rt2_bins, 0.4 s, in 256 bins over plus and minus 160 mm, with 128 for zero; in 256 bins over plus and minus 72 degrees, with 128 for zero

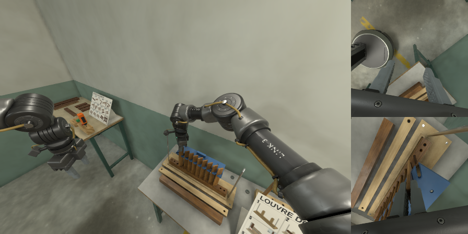R 631 -93 252, 0 0 -100, 100 9 0, 6. L 460 350 384, 0 0 -100, 100 -9 0, 52. Base. Camera 138 -10 834, 82 -9 -56, -11 -99 0

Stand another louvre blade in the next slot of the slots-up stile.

0 129 121 117 128 128 128 255 128 128 128 128 128 128 135 128 128 128
